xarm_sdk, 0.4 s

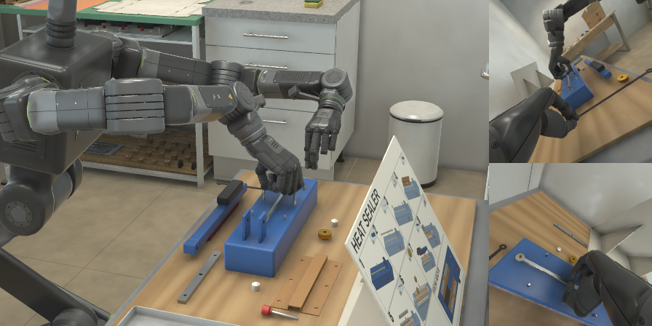R 557 -101 84, -3 4 -100, 97 -23 -4, 0, tips 18 35 104, 19 54 105, 6 44 71, -10 40 64, -21 39 57. L 603 120 69, -7 -37 -93, 15 91 -38, 0, tips 14 -41 124, 24 -48 125, 6 -52 124, -10 -42 60, -22 -41 54. Base. Camera 736 -1506 753, -16 91 -39, 98 17 -1
right.set_servo_cartesian([556.6, -101.2, 83.9, -177.7, -1.7, 76.7])
right.set_gripper_position(0)
right.move_thumb(17.8, 35.5, 104.1)
right.move_index(19.2, 54.1, 104.8)
right.move_middle(6.3, 43.5, 71.5)
right.move_ring(-9.6, 40.5, 64.0)
right.move_little(-21.0, 39.4, 57.5)
left.set_servo_cartesian([603.4, 119.7, 68.6, -157.8, -0.3, 170.9])
left.set_gripper_position(0)
left.move_thumb(13.6, -41.4, 123.7)
left.move_index(23.7, -48.1, 124.9)
left.move_middle(6.0, -52.5, 124.4)
left.move_ring(-10.2, -41.6, 60.2)
left.move_little(-21.7, -40.5, 54.5)
base.move(0.0, 0.0, 0.0)

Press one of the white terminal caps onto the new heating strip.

right.set_servo_cartesian([556.6, -101.6, 127.3, -179.6, 0.1, 76.7])
right.set_gripper_position(21)
right.move_thumb(17.4, 33.8, 106.7)
right.move_index(17.7, 60.1, 107.7)
right.move_middle(6.2, 43.4, 74.5)
right.move_ring(-9.5, 40.3, 64.4)
right.move_little(-20.9, 39.1, 59.2)
left.set_servo_cartesian([603.3, 119.3, 69.2, -157.8, -0.3, 170.9])
left.move_thumb(14.6, -44.6, 122.7)
left.move_index(24.6, -50.0, 124.9)
left.move_middle(5.9, -51.8, 124.0)
left.move_ring(-10.3, -41.5, 59.4)
left.move_little(-20.7, -40.6, 54.0)
base.move(0.2, -0.1, 0.0)
